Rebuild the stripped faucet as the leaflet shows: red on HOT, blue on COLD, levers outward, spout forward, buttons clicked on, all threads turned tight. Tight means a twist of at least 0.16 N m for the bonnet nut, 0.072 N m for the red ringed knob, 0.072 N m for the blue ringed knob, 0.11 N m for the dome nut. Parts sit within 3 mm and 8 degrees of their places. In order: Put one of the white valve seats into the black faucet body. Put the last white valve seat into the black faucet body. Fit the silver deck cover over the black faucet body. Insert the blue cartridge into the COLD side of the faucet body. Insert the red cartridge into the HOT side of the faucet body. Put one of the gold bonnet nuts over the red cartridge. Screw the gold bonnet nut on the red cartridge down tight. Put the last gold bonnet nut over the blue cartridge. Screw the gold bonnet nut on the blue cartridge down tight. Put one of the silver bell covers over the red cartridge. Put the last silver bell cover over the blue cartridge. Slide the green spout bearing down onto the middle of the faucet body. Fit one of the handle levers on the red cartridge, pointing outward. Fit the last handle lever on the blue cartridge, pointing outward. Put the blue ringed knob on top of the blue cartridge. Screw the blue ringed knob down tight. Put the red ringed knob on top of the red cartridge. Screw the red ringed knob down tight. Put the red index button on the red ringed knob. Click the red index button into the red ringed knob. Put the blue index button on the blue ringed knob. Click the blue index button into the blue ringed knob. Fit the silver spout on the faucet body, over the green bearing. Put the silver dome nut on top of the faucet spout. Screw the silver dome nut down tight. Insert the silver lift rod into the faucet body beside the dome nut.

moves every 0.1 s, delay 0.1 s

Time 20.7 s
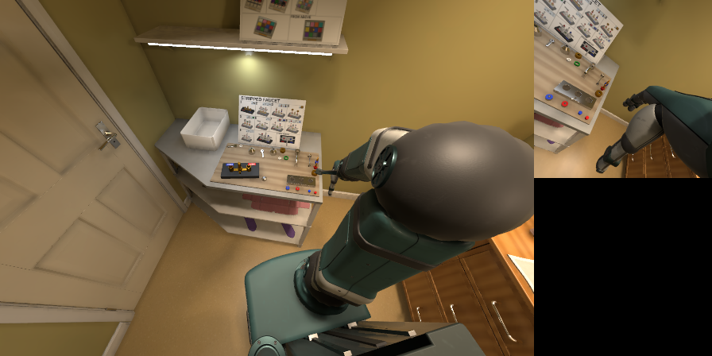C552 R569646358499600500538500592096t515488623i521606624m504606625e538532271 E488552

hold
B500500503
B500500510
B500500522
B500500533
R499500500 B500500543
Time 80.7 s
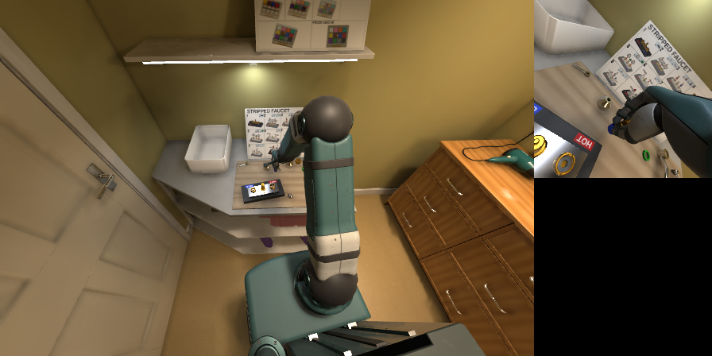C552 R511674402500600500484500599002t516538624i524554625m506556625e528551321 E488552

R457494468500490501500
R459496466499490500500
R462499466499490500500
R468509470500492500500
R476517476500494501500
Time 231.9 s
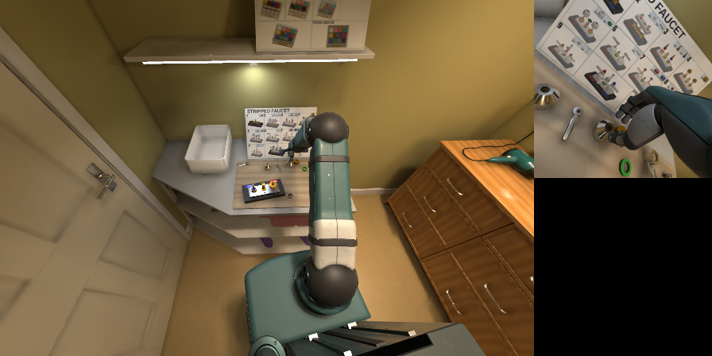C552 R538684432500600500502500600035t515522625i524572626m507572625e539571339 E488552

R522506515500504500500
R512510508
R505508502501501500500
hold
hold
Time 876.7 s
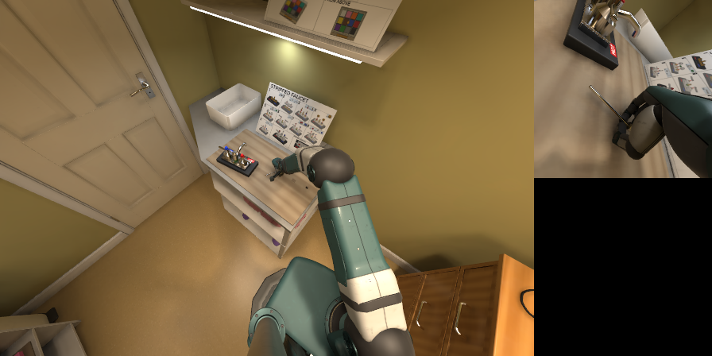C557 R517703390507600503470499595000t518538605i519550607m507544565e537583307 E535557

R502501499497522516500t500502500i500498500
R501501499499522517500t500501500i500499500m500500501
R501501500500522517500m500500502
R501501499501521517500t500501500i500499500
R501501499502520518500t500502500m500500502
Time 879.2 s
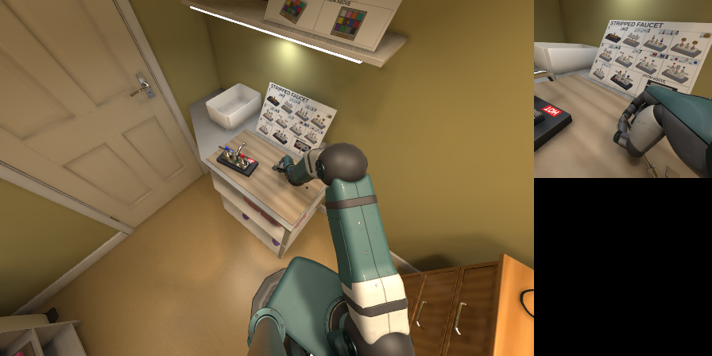C557 R516690391454584529539490592000t517539606i519550608m507544567e540576304 E535557

R499484504494482479500
R500485503494482479500
R500485503494481480500
R499485503495480481500
R499486503495480482500t501503498
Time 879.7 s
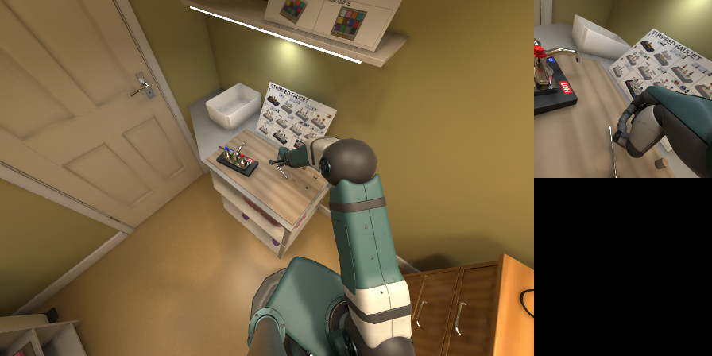C557 R517682392483598508503492600000t517539606i519550608m507544567e540569300 E535557

R499488502497479482500i501497498m500500499
R499492500504479484500m500500498
R498496498511480486500t500502499i500498499
R498499497515481487500m499500500
R498500497516482486500t500501499i500499499m500500501
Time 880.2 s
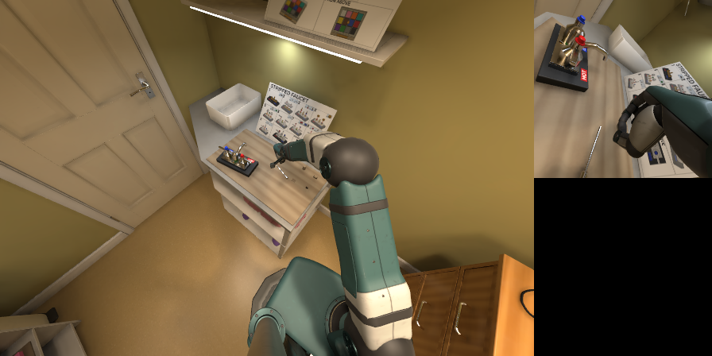C557 R517678393510599513465491593000t518539606i519550607m507544566e539567298 E535557

R499500497516483486500m500500502
R499500497516483485500
R499501497517484484500
R499502496517485484500
R499502497517487484500
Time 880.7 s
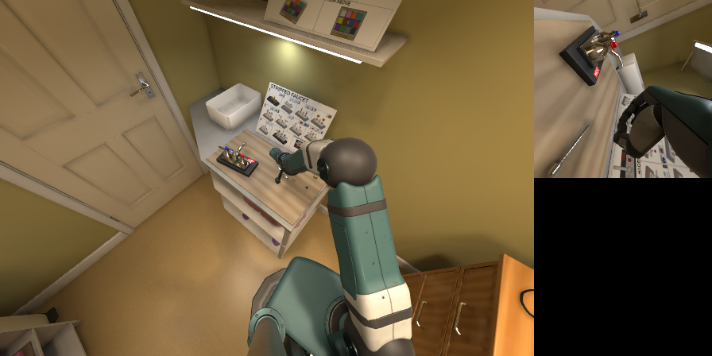C557 R517678392526584547434480573000t517539606i519551607m507544567e537566298 E535557

R499501497515488485500
R499501498512491488500
R500501499508494492500
R500500500504497496500
hold
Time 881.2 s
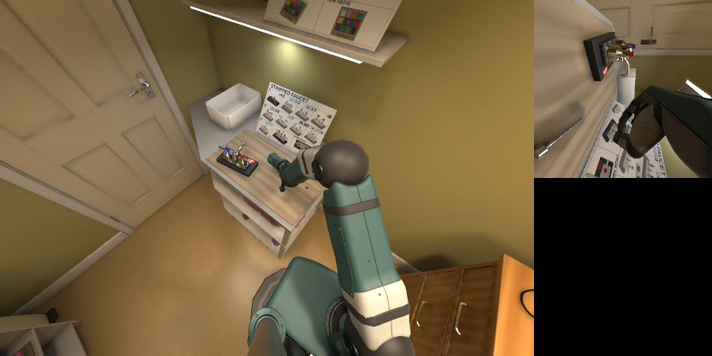C557 R517677392533565568419482556000t517539606i519551607m507544568e536569299 E535557

hold
R501501499500500500500
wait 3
Rt501501501i500501502
Rt501493509i498512512m500500502
Rt500475518i496533519m500499503
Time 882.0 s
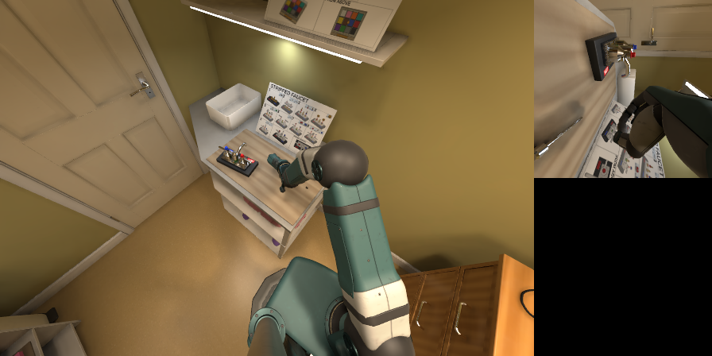C557 R517678392534565569419483556000t517539606i519551608m507544568e536569299 E535557

Rt499457516i496547513m500499505
Rt497459508i498540503m500500505
Rt499473500
Rt498488498i500508498
hold
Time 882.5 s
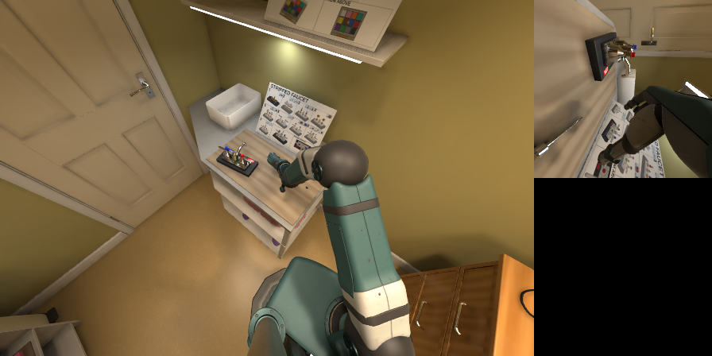C557 R517678392534565569419483556069t516490624i515604624m507544574e536569299 E535557

hold
Rt500499500
Rt500504501i500493502
R501500500499502503500t500512501i500483501
R502500499498504506500t500513501i500484501
R503501498496506510500t500512501i500489500
R504502497495507513500i500488500
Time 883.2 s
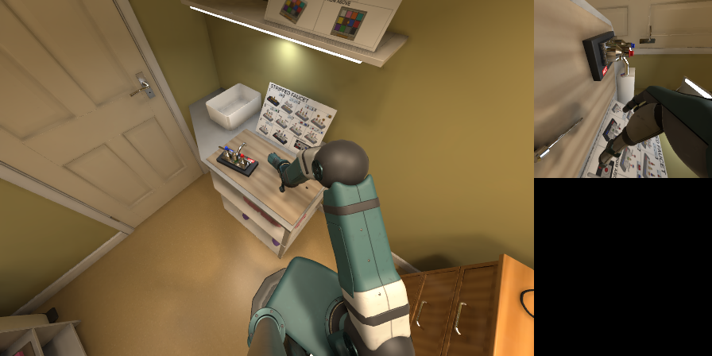C557 R518678392532568566422479559053t515499624i515589625m507544574e536569299 E535557

R505502497495509514500i500488500
R505501497495509515500t500501498i500489500
R505501496494509515500t500506499i500489500
R505502496494510515500t500508499i500495500
R506502497495510515500t500510500i500495500
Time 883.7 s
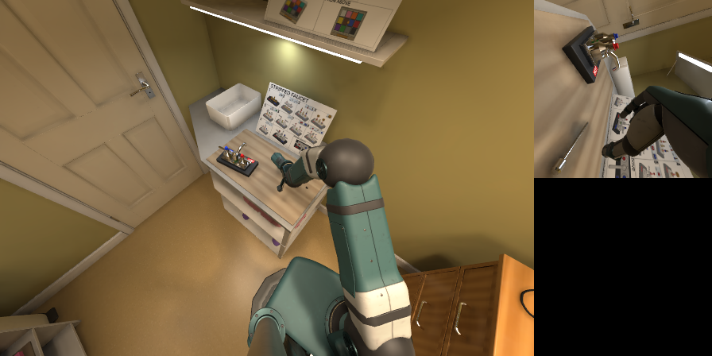C557 R520679389521581554440467573035t515508625i515572626m507544574e538568299 E535557

R506502497495510515500t500511500
R505502496495510515500t500511500
R505503496495510515500t500503500i500498500
R506503496495510515500t500502499i501494499m500500499
R506503497495510515500t500503500i500499500m499500500
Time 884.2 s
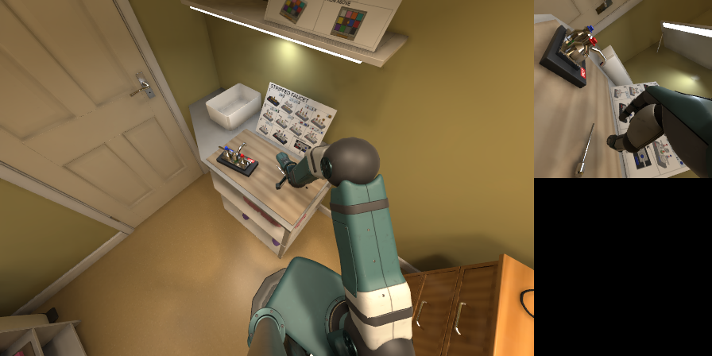C557 R522681387508589545462461584021t515520625i515569626m507544574e540567299 E535557

R506503497495510515500t500505500i500501500
R506503496495510514500m500500501
R506503496496510514500
R505503496496510515500
R506504495496511515500
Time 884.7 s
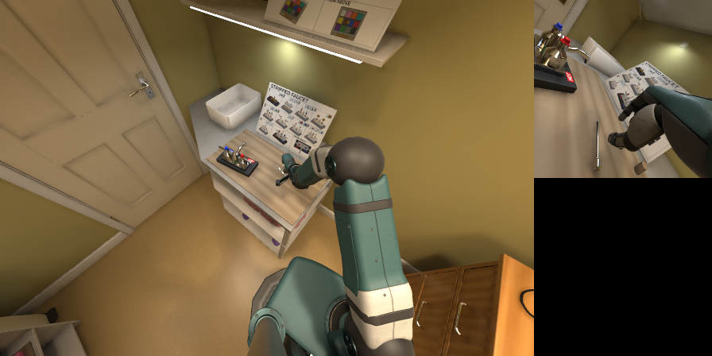C557 R524683385491592537490462592017t515524624i515568625m506544574e542567299 E535557

R506503496496511514500
R506503496496511514500
R506504496496511515500
R505504495496511514500
R505504495496511514500
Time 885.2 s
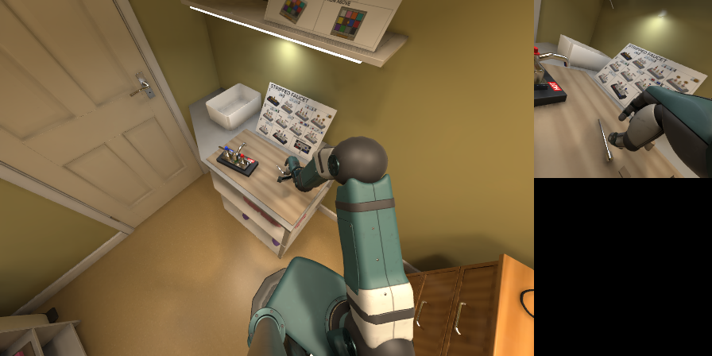C557 R526684383473590534518470594017t515525624i515568625m506544575e544568300 E535557

R506503495496511514500
R506503496496511514500
R506504496496511514500
R505505495496511514500
R505505495497511514500
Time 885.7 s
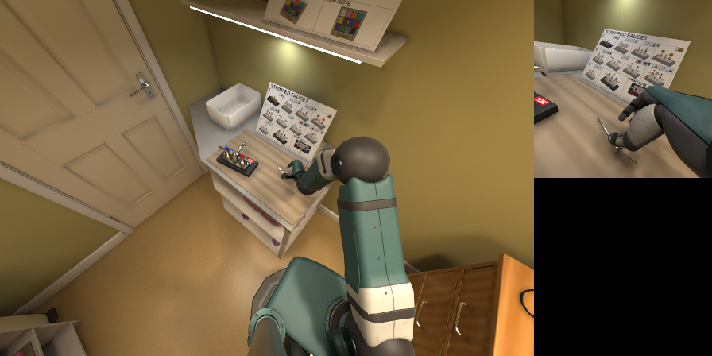C557 R528686380457583535542485589017t515525624i515568625m506544575e545568300 E535557

R505505495497511513500
R504505496497508510500
R502505497498505506500
R501504499499503503500
hold
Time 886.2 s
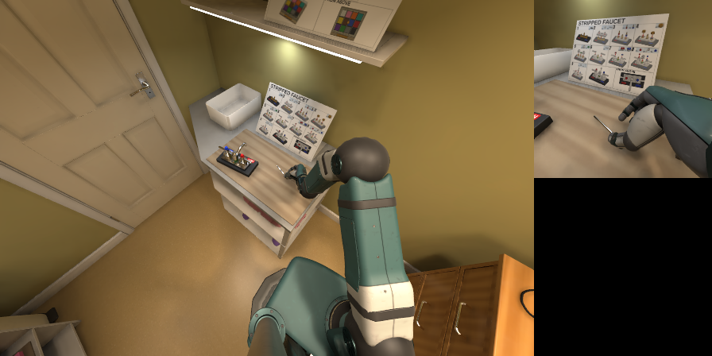C557 R529689378446575539558500581017t515525624i515568625m506544575e546570301 E535557

R501500500
hold
hold
hold
R498508503
R495517506500499500500
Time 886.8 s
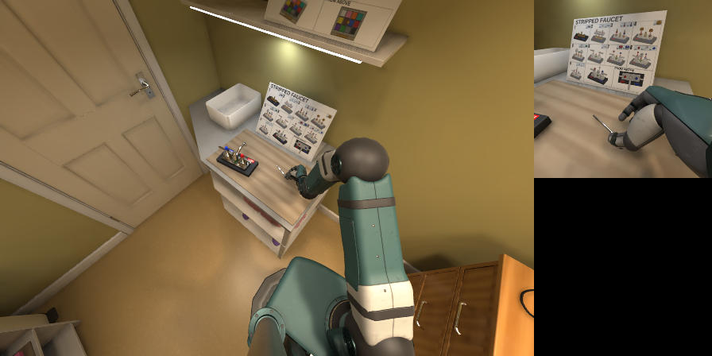C557 R529689378446575539559500581017t515525624i515568625m506544575e546570301 E535557

R495522507
R498520505
R503514503
R506507503501501500500
R507503503
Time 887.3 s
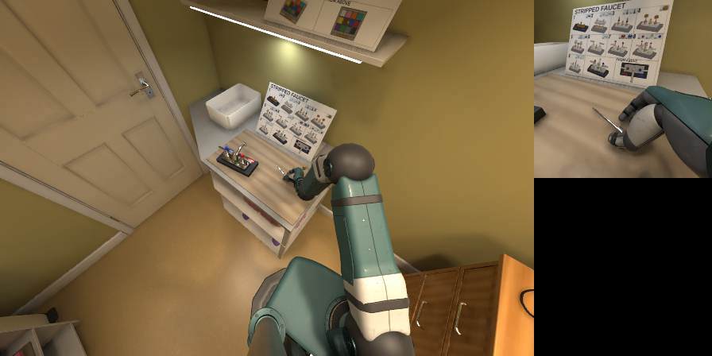C557 R529699381446575539558500581017t516525624i515568625m506544575e545579306 E535557

R508501503500502500500
R509501504
R510501505500502500500t498501500
R510500505500502500500
R509500505500502500500i499501500
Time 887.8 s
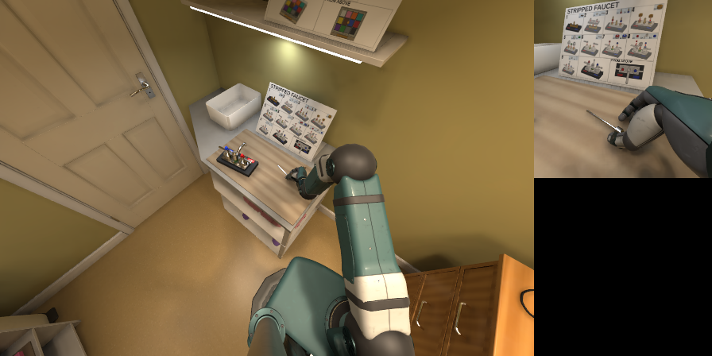C557 R533699383447574541561500579017t517524625i516568625m506544575e547580307 E535557

R509501505t497502500
R509501506500502500500
R509501506t497502499i500501500
R508501505
R506501504500501500500
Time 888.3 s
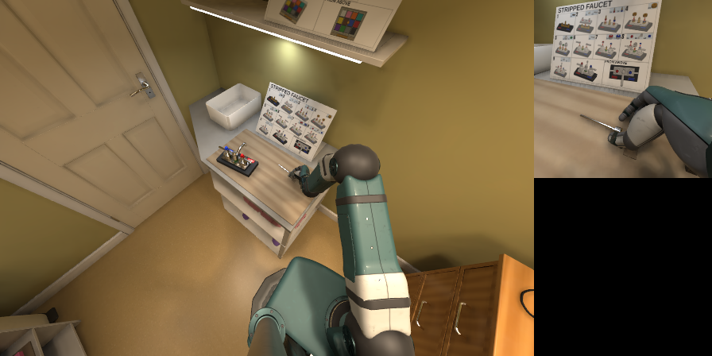C557 R537699386448574542563500578016t516525624i515568625m506544575e549580307 E535557

R505501504
R505501504t497501500
R505501503
R503501502500500500500
hold
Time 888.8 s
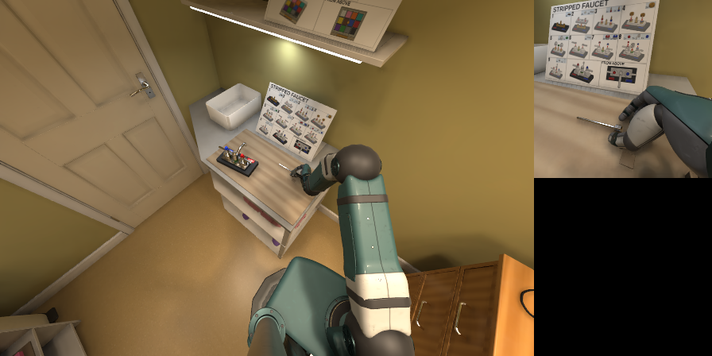C557 R539699388449574543564500577017t515525624i515568625m506544575e551581308 E535557

hold
hold
hold
hold
Rt498502499
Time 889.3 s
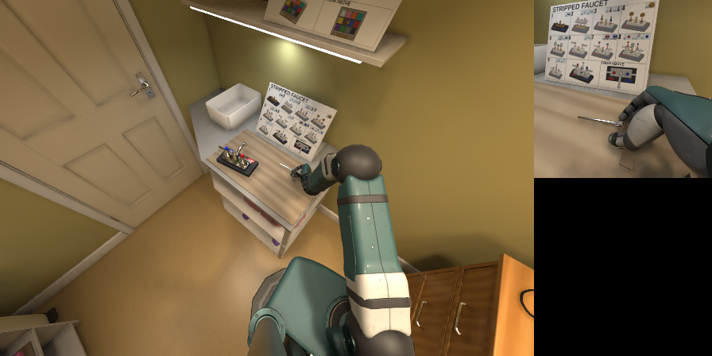C557 R539699388449574543564500577016t515525624i515568625m506544575e551581308 E535557

hold
Rt498502500
Rt498502500
Rt499505500i500496500
Rt500505500
R501501500t500505500i500495500
Rt500504500i500495500
Rt499504500i500495500
Rt499504500i500495500
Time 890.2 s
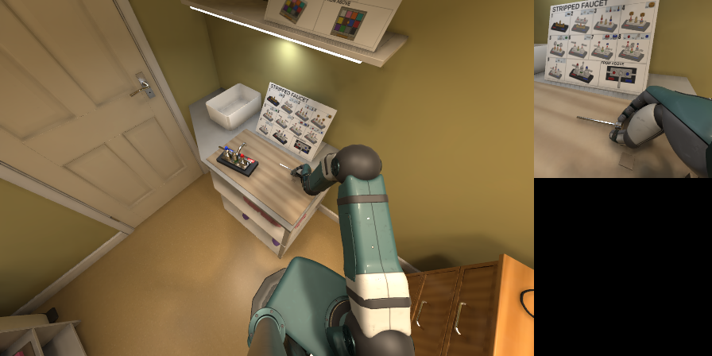C557 R539699388449574543564500577009t516530624i515563625m506544575e551581308 E535557

Rt499505500i501495500
Rt499505500i501495500
Rt499502499i500498499
Rt499505498i500495498m500500499
Rt499509497i501491497m500500497
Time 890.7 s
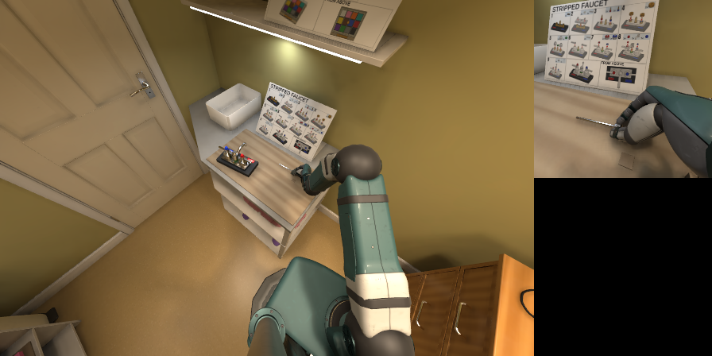C557 R539699388449574543564500577003t516533625i516559626m506544575e551581308 E535557

Rt500510497
Rm500500497
Rt500505499i501496499m500500497
Rt499504499m500500497
R500500500500500500500m500500497
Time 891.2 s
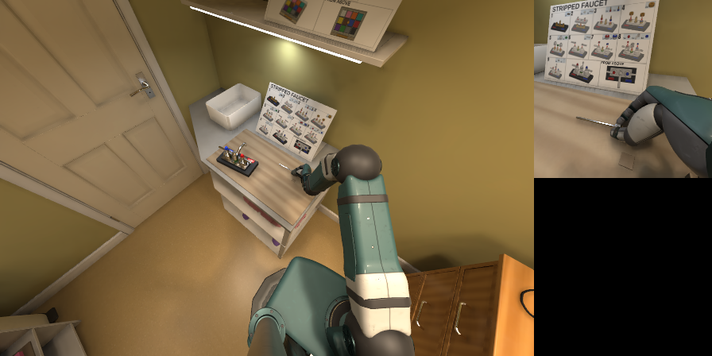C557 R539699388449574543564500577003t516534624i516558626m507544570e551581308 E535557

Rm500500497
hold
hold
hold
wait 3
R501497499
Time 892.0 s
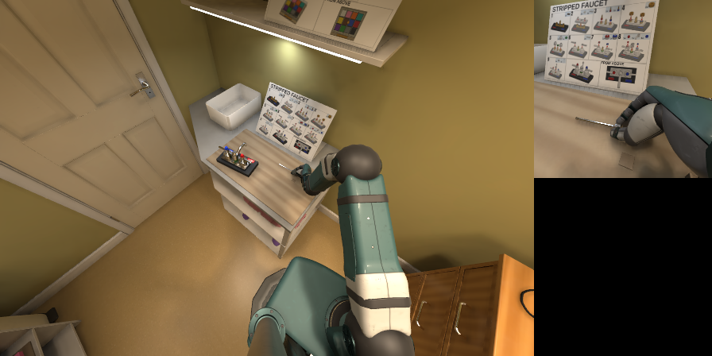C557 R539699388449574543564500577003t516534625i516558626m507544567e551581307 E535557

R501493499
R500487500
R500483501t501505499
R500484500
R500487500
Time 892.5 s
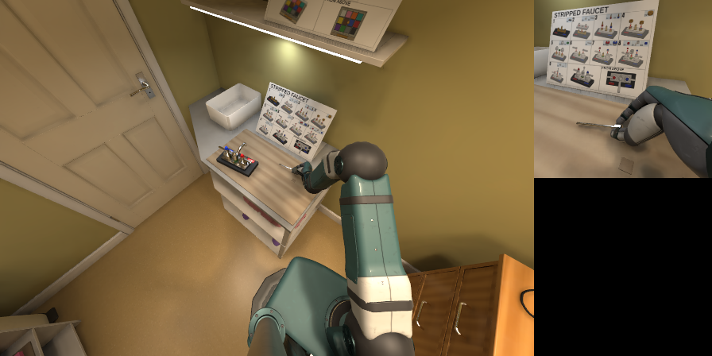C557 R539693388449574543564500577003t515534625i516558626m507544567e551577306 E535557

R500493500
hold
hold
hold
hold
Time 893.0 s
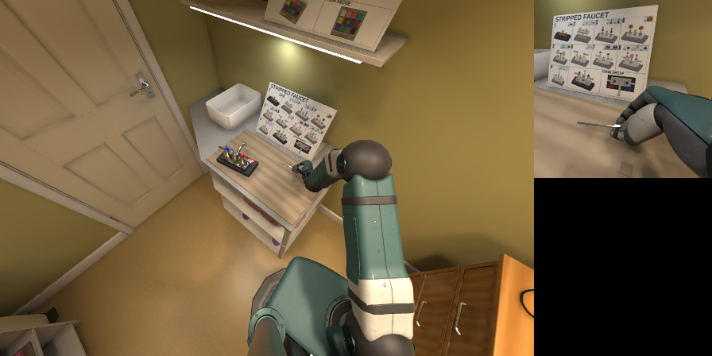C557 R539691388449574543564500577003t516534625i516558626m507544567e551574304 E535557

R497495501499497497500
R493490501497493493500
R490484502495490489500
R488481502494487487500
R487480502494486486500t502505498i500496498
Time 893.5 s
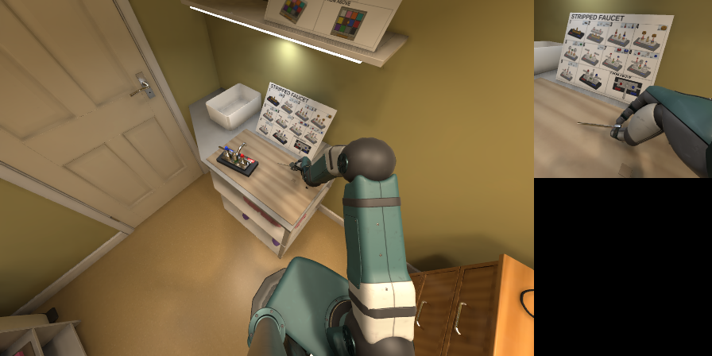C557 R536685388455584531553496585003t516534625i516558626m507544567e549569301 E535557

R486480502494486487500
R486482503495485487500
R486486502497484487500
R486490502498484487500
R486492502499484487500
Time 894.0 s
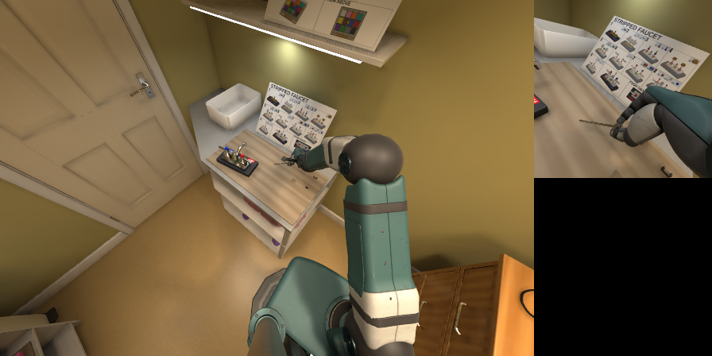C557 R530678389471595514527493596003t517534624i516558625m507544567e546563297 E535557

R485492502499483487500
R485492501500483487500
R485492501500484488500
R485493500500484488500
R485492501500483488500
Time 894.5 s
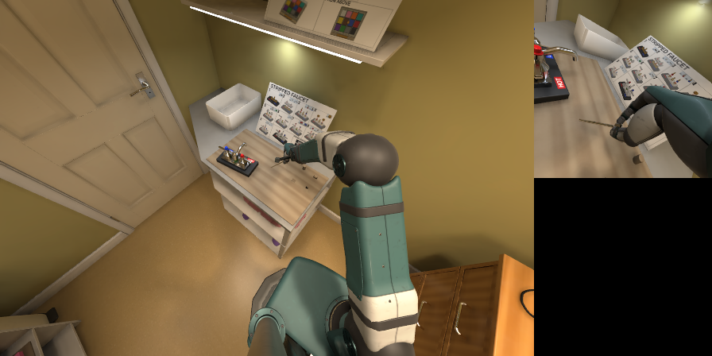C557 R524674389489599508498492600003t517534624i516558625m507544567e543562296 E535557

R486492500500483488500
R486493500501483488500
R486494500502483489500
R486496500505484489500
R486497499507484490500
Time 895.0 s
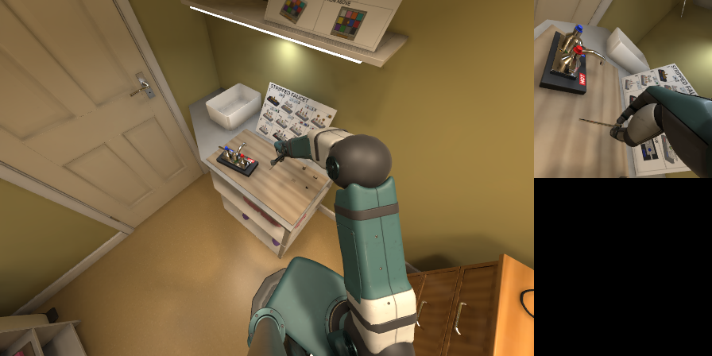C557 R517671390509599510466494594003t517534624i516558625m507544567e540562294 E535557

R486498499508484490500
R486499499509484490500
R487500498509485490500t500504499
R487499498509485490500
R487499498510485489500
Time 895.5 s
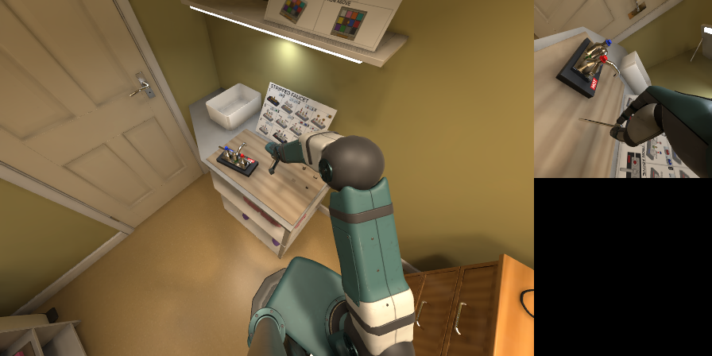C557 R511670390522593529439489579003t517534624i516558625m507544567e536561293 E535557

R487499498510485489500
R487500498510486489500
R488500498509487490500
R490499499507490492500
R494499499505493494500
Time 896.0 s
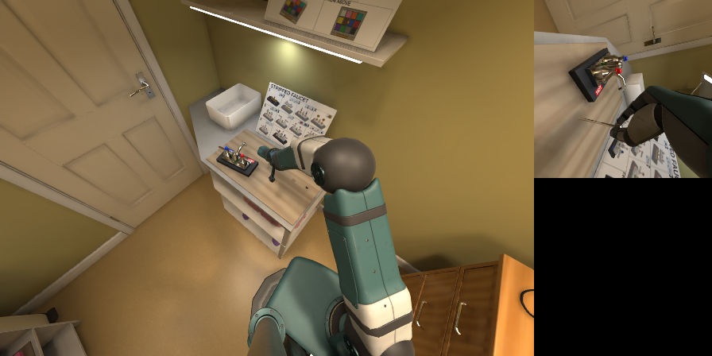C557 R505669390529581551420492559003t517534624i516558625m507544567e533561293 E535557

R497500499503496497500
hold
hold
hold
hold
R491496495500497499500
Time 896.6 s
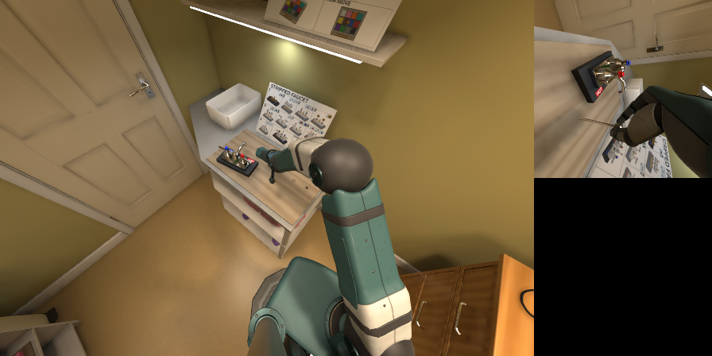C557 R503669390530578555417493555003t517534624i516558625m507544567e532562293 E535557

R480493489500494498500
R470489481501491497500
R464487477501490496500
R458486478500488496500
R454488483500489496500t499504499
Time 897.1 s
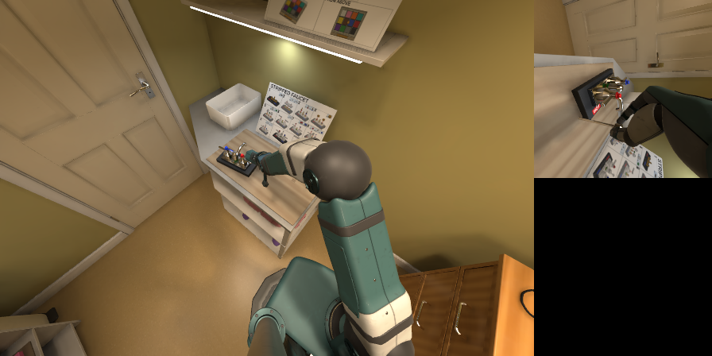C557 R487664382526575561409498541003t517534624i516558625m507544567e526557286 E535557

R452492496500490497500
R452495508500492498500
R452498517500494500500
R454500520500495501500t500506499i501495499
R462502522t500507498i501494498m500500499
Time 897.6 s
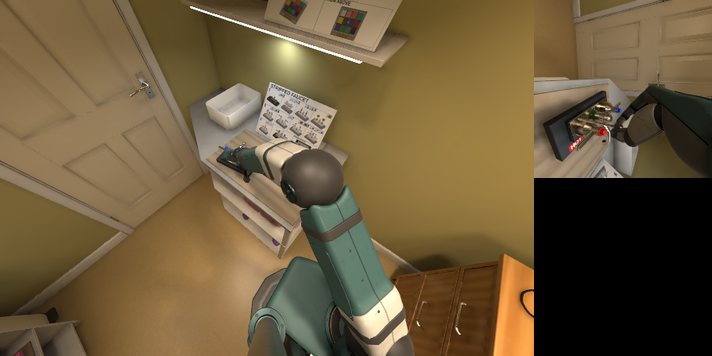C557 R463661386520574564404501529003t516534624i516558625m507544567e517565288 E535557

R472503524t500508498i501493498m500500498
R483505522i501491497m500500497
R491504518t500509497
R497502510501500500500t501510497i502490497m500501498
Rt500507498i501494498
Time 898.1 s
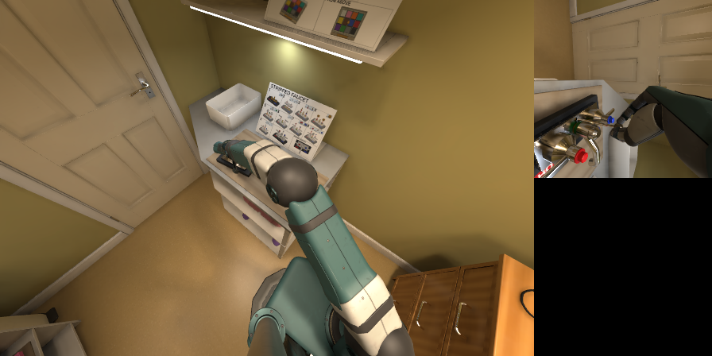C557 R455663396519575564404501528002t516534624i516558625m507544564e513575293 E535557

Rt500504499i500496499m500500501
Ri500496499
R500500500m500499502
Rm500499502
hold
hold
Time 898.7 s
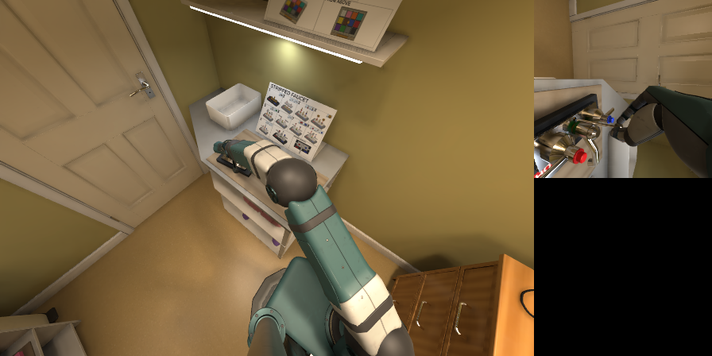C557 R455663397519574564404500528002t516534624i516559626m507544566e513576294 E535557

R501501500500501501500
R502502500500501502500
R502503500500502502500
R502503500500502502500
R501504500500501502500
R501504501500501501500
